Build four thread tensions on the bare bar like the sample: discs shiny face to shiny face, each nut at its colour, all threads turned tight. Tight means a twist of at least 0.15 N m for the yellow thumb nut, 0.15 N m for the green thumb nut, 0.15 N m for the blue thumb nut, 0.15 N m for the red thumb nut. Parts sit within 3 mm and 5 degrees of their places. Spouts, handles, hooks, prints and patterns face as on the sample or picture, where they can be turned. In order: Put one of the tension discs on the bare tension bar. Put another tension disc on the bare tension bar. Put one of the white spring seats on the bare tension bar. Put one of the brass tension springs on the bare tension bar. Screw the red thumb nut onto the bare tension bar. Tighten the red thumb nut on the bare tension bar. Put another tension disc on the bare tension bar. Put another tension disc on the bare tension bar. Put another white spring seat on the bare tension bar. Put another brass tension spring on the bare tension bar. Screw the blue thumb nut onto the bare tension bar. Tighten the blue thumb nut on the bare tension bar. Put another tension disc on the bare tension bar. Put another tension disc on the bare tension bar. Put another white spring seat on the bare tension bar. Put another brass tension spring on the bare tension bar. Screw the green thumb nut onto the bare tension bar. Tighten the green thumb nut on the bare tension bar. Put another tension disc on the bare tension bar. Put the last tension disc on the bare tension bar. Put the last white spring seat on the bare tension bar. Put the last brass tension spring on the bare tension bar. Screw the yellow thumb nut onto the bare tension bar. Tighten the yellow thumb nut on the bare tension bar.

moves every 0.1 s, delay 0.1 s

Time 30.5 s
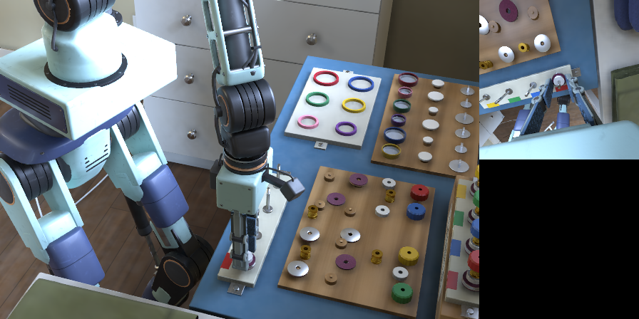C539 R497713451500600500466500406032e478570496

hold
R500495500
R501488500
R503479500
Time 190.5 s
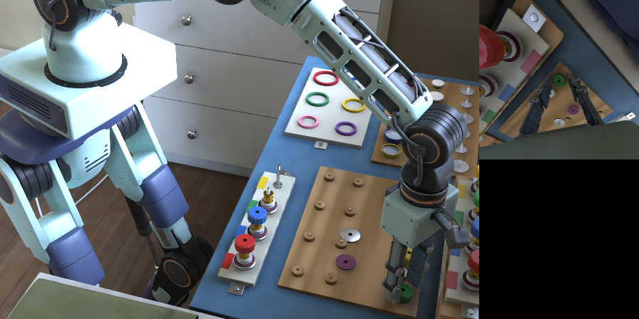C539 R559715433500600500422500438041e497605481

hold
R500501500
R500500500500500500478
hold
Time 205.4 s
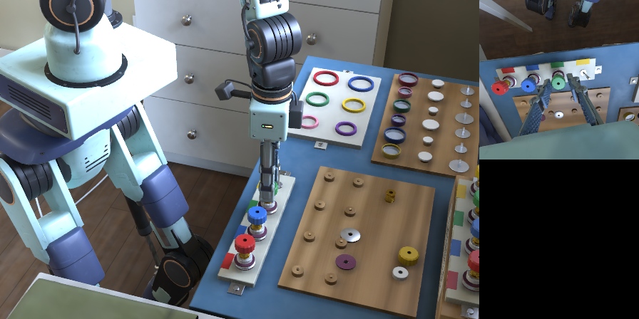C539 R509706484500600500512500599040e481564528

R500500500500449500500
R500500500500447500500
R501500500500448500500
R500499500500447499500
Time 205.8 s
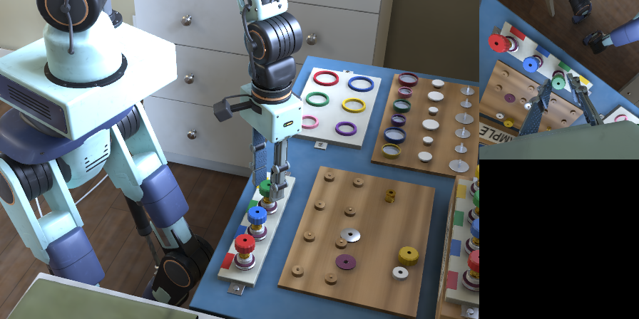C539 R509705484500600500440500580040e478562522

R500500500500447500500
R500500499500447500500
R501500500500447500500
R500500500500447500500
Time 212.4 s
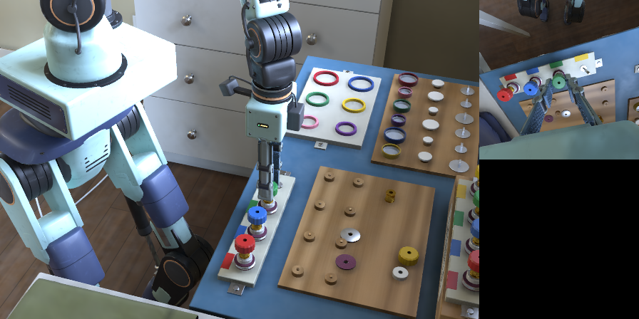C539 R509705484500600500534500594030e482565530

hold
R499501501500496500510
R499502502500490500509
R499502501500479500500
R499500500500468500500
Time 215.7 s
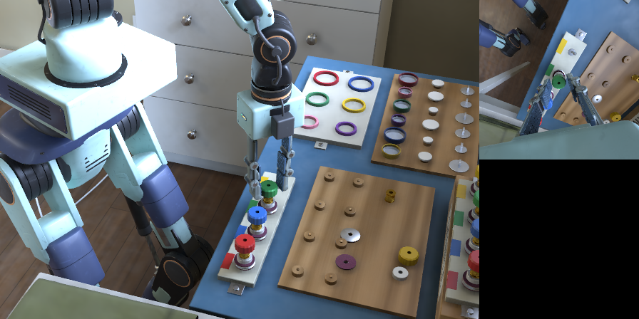C539 R509706484500600500587500550040e456565485

R500500500500457500500
R500500499500469500481
R501500500500484500500
R500500500500499500500
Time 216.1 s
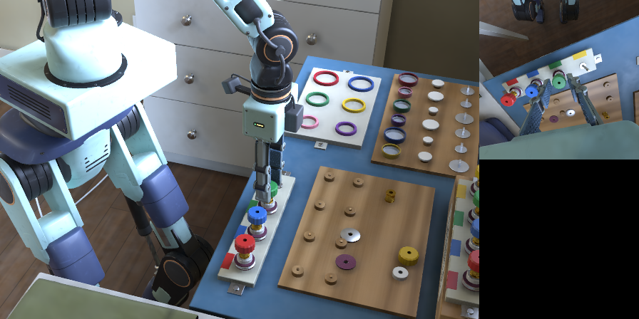C539 R509706484500600500539500592037e453568479

R500501500500515500500
R500501500500528500500
R500501500501540500500
R500501501501549500500
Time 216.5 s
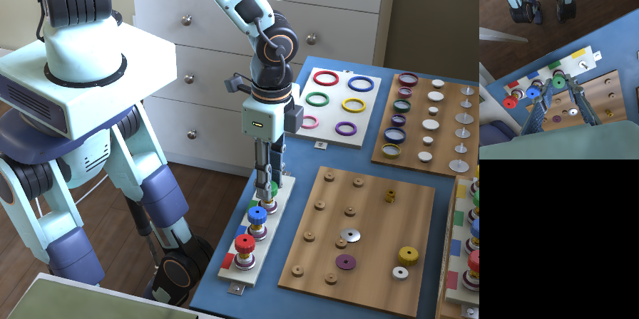C539 R509706484500600500555500584030e454567481

R500501501501552500500
R500501501501552500500
R500501501501552500500
R500501501501550500500
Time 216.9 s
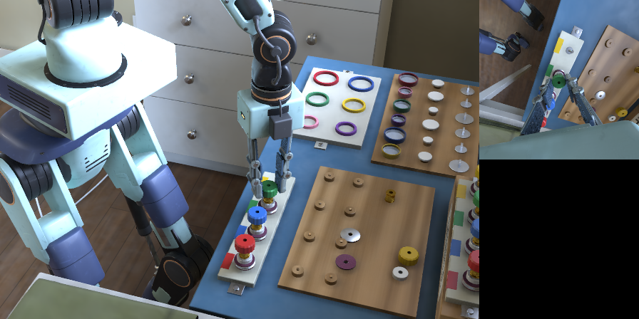C539 R509706484500600500598500522030e458564488

R501501501500537500500
R501501502500524500500
R501501501500518500500
R501501501500517500500
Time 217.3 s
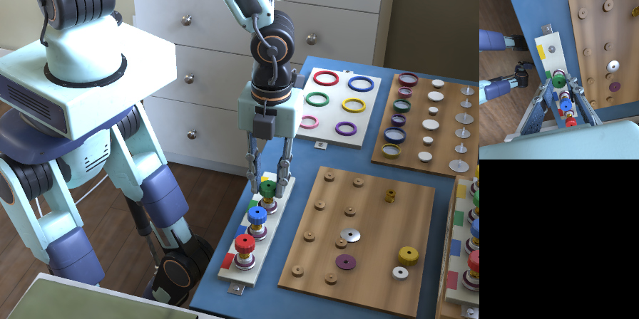C539 R509706484500600500594500465030e461563493

R501501501501517499500
R501501501501519499500
R501501502500532500500
R501501502500545500500
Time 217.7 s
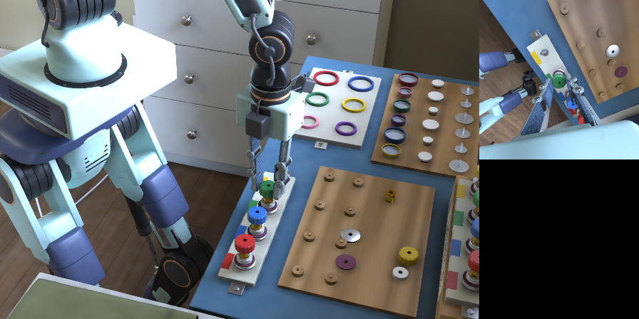C539 R508706484500600500580500440030e462562495

R501501501501550500500
R501501501501551500500
R501501501500552500500
R501501501500553500500
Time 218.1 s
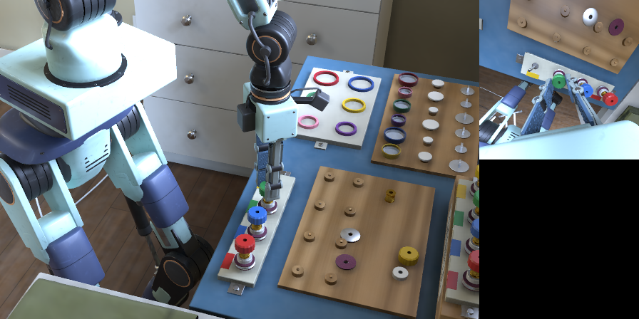C539 R508706484500600500520500402030e465561501

R501502501501553500500
R501502501501552500500
R501502500500552500500
R501502500500552500500
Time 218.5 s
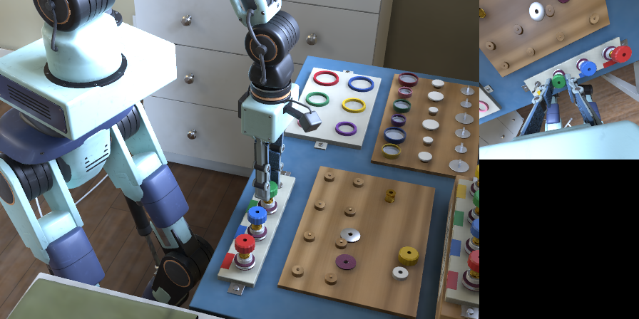C539 R509706484500600500443500418030e469561507

R501502500500553499500
R501502500500552499500
R500502500501552500500
R500502500501552500500
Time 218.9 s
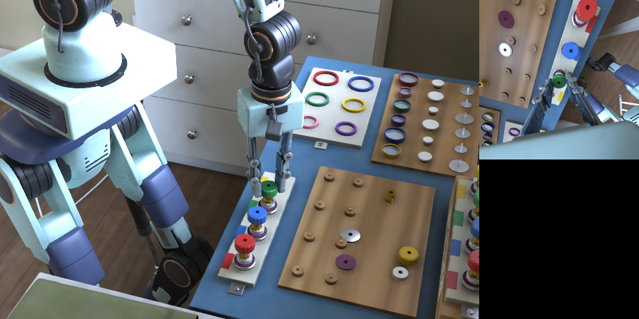C539 R509706484500600500401500483030e472561513

R500502500500553500500
R500502500500552500500
R499502500500552500500
R499502500500552500500
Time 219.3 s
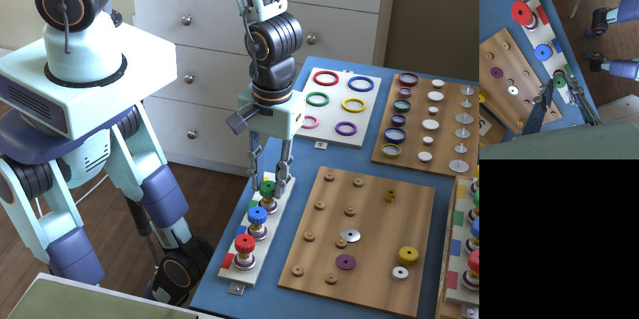C539 R509706484500600500420500559030e476562518

R499502500500552500500
R499502501500552500500
R498502501500551500500
R498502501500548501500
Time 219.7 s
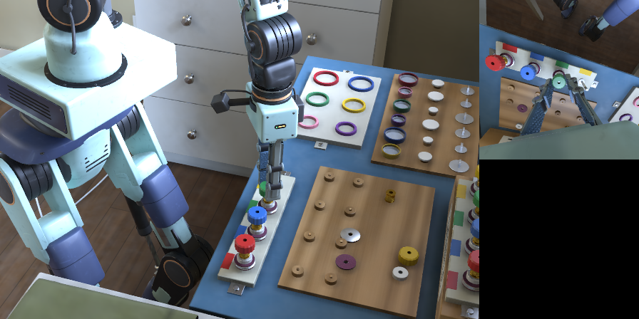C539 R509706484501600500487500599030e480564525

R498502501500530501500
R498502502500510501500
hold
hold
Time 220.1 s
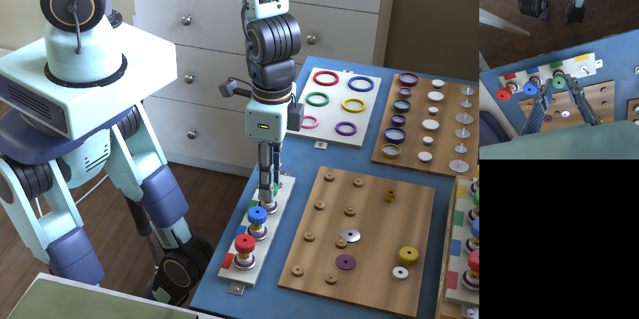C539 R509706484501600500533500595030e482565529

R500500500500500500500
hold
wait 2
R499501501500496500510
R498502502500491500509
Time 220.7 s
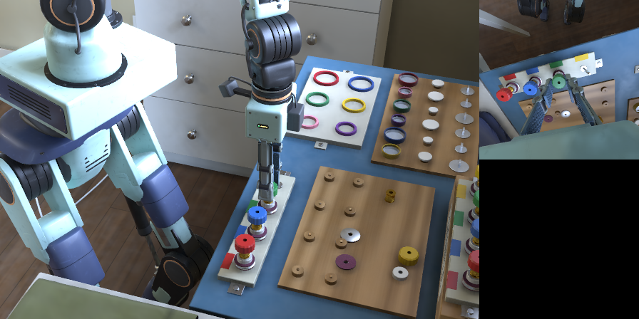C539 R509706484501600500533500595030e482565529

R499502502500480501500
R500501500500468501500
R500500499500457500500
R500500499500449499500
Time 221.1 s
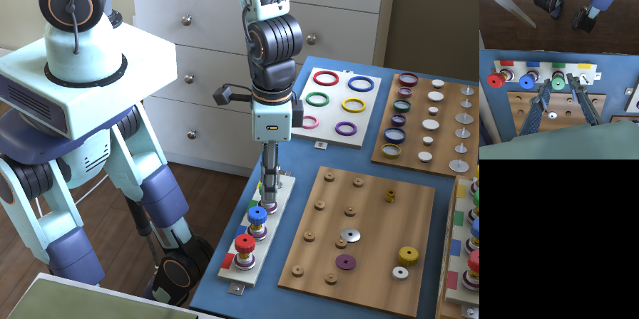C539 R509706484500600500496500600039e481565527

R500500500500446500500
R500500500500446500500
R500499500500446500500
R500499500500446500500
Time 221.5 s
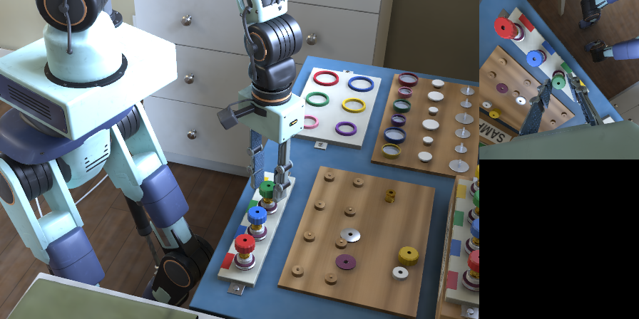C539 R509706484500600500424500565039e477562520

R500500500500447500500
R500500500500446500500
R500500500500446500500
R500500500500446500500
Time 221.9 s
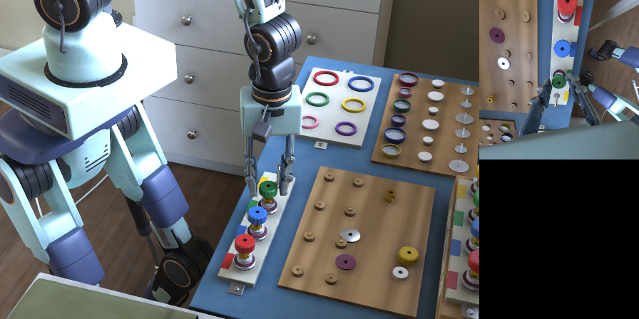C539 R509706484500600500401500487039e473561513

R500500499500446500500
R500500499500446500500
R500500500500446500500
R500500500500446500500
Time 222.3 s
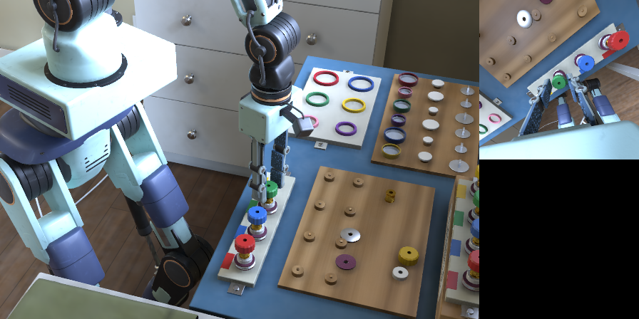C539 R509706484500600500443500418039e470561507

R500500500500447500500
R500500500500446500500
R500500500500445500500
R500500500500446500500
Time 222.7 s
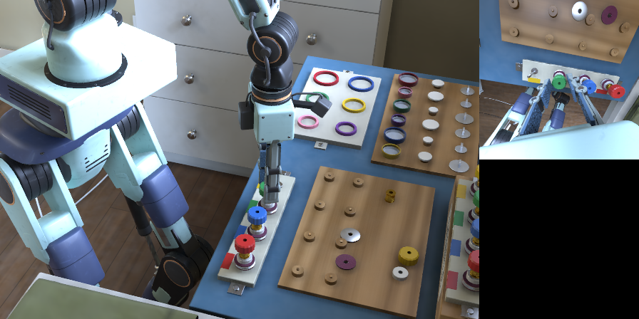C539 R509706484500600500522500402039e466561501

R500500500499446500500
R500500500499448500500
R500500500500456500500
R500500500500468500481
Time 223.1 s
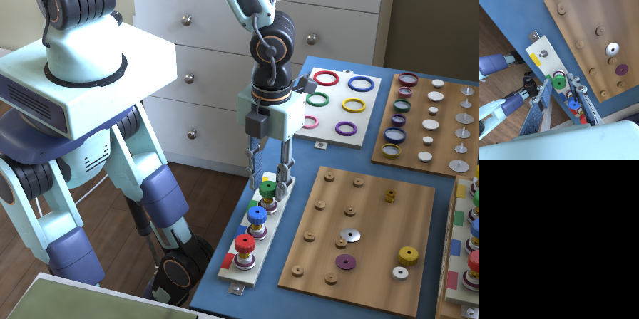C539 R509706484500600500585500447039e463562495

R500500500500484500500
R500500500500499500500
R500500500500515500500
R500500500500529500500
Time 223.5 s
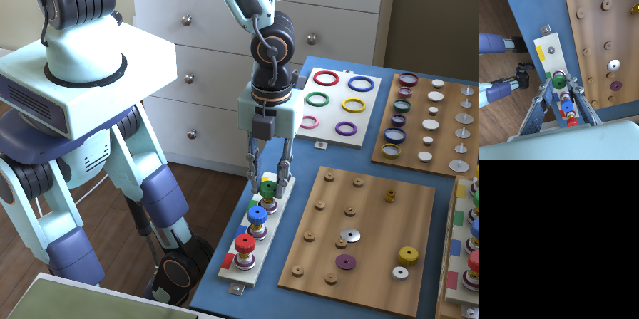C539 R509706484500600500593500462030e461563493

R500500500501541500500
R500500500501548500500
R500500500500551500500
R500501500500552500500
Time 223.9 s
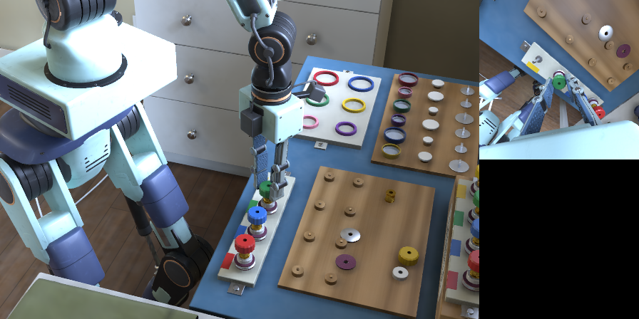C539 R509706484500600500551500414030e464562497

R500501500500552500500
R500501501500550500500
R500501501500538500500
R500501501501525500500
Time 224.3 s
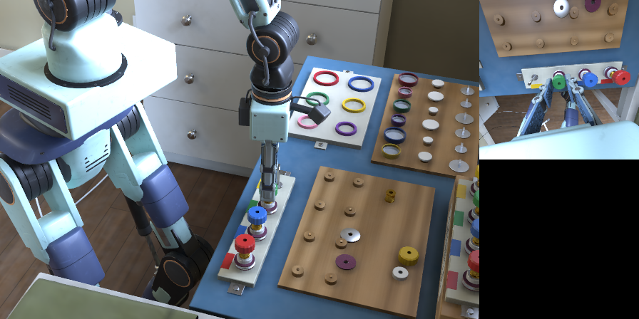C539 R509706484500600500478500402030e467561503

R500501501501518500500
R500501501500517500500
R500501501501517500500
R500501501501520500500
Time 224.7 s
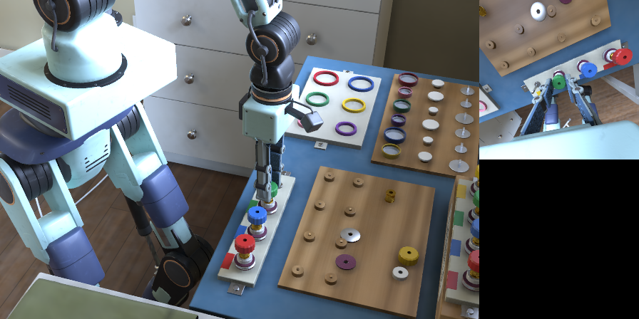C539 R509706484500600500451500413030e469561506

R500501501501532500500
R500501501501545500500
R500501501501550499500
R500501501501550499500
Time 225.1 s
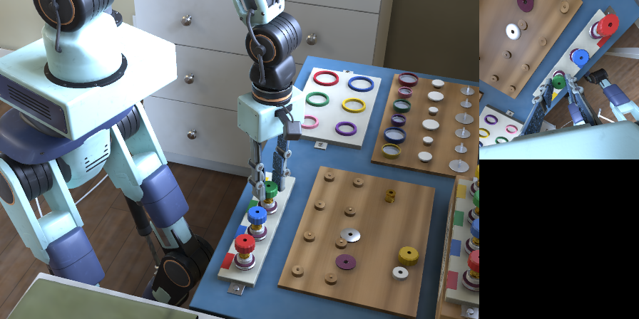C539 R509706484500600500412499452030e471561509

R500501501501541499500
R500501501501531499500
R500501501501520499500
R500501501500512499500
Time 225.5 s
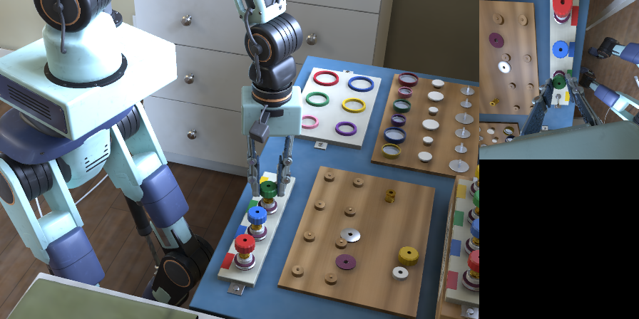C539 R509706484500600500400500507030e474561514

R500501501500509499500
R500500500500496500500
hold
hold
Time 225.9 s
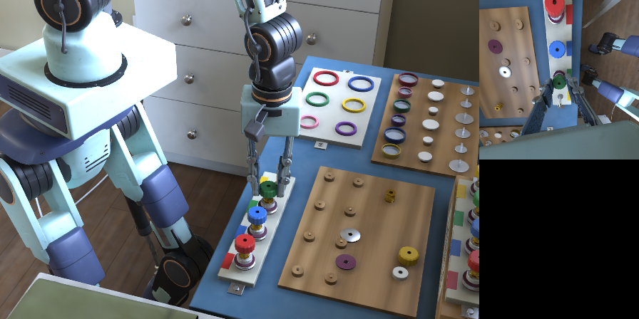C539 R509706484500600499401500510030e474561515

hold
hold
R500500500500506500500
R500500500500510500500
R500500500500508500500
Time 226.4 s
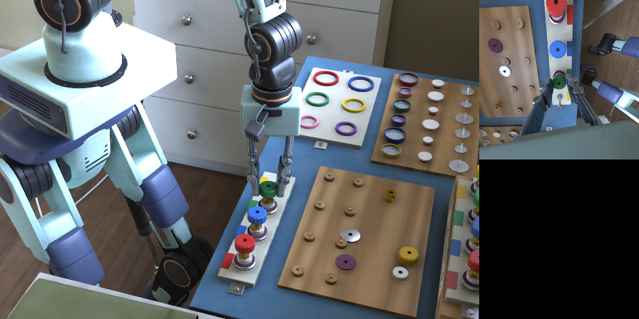C539 R509706484500600499401500513030e474561515

hold
hold
R500500500500501500510
R500500500500501500509
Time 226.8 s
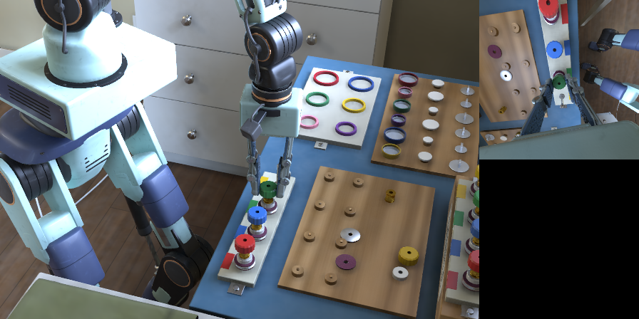C539 R509706484500600499402500519030e474562515

hold
hold
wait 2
R500498500
R501496500
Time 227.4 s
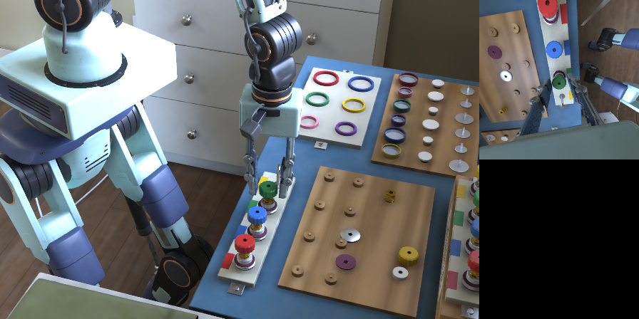C539 R509706484500600499402500520039e474562515

R502493499
R503491498500500500504
R506490497
R510490496500498500500
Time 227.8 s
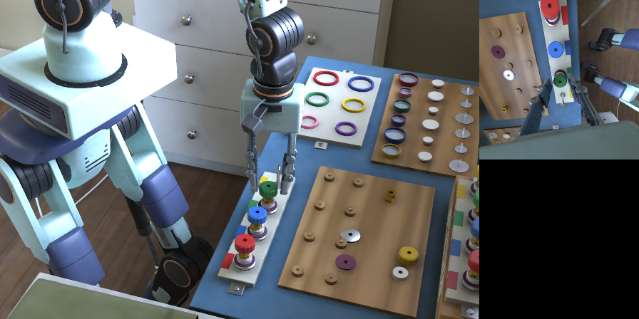C539 R510703483500600499402500520041e473560516

R515492494500489500500
R519495491500479500500
R522500489500472500500
R525503489500467500500
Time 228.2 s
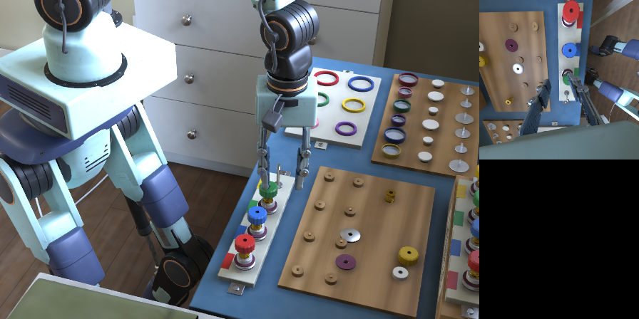C539 R516700481500600500400500504043e473561515

R526505489500464500500
R525506489500461500500
R525508489500458500500
R524509489500457500500
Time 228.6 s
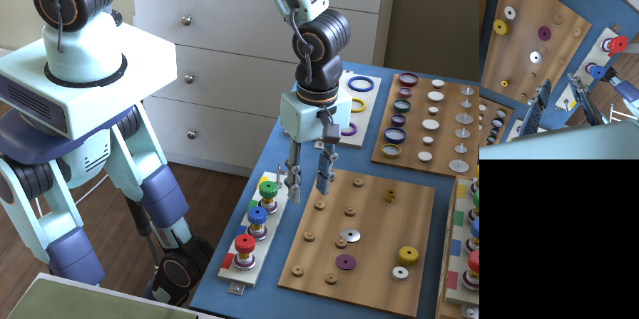C539 R527702475499600500413499451043e479566508

R522510490500457500500
R521510490500457499500
R518510491500458499500
R516509493500459499500
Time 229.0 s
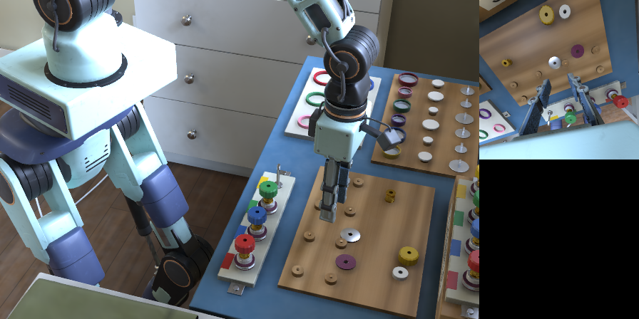C539 R537706470499600500462500408043e483573499

R513506495500462499500
R510505496500465500500
R506503497500470500500
R503502498500476499500
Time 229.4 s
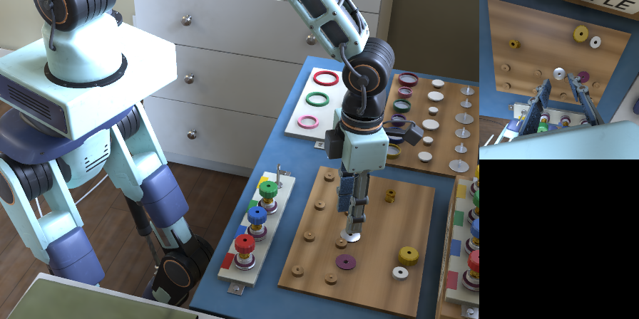C539 R542709468499600500520500402043e484578491

R501501499500487499500
R501501500500496500500
hold
hold
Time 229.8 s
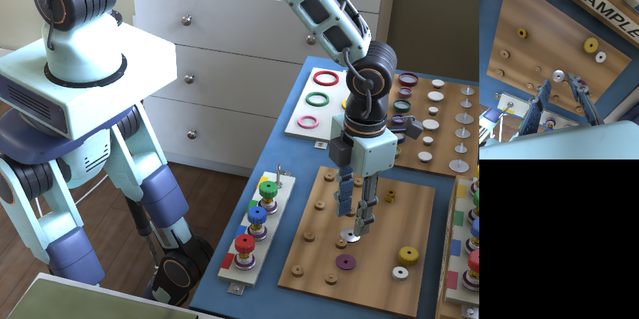C539 R543710467500600500542500409043e483580489

hold
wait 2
R500503501
R500507501
R500512501
